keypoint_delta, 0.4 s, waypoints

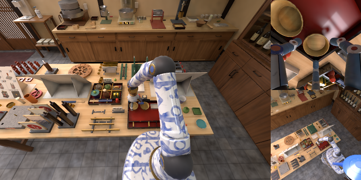R -13 768 474, 2 100 0, -96 1 -27, 80, tips 0 -48 146, 41 24 146, -42 24 146. Base. Camera 825, 0 77 63, 100 0 0

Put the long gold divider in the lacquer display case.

R500490500505500501496500499t500500500i500500500m500500500 B500501500
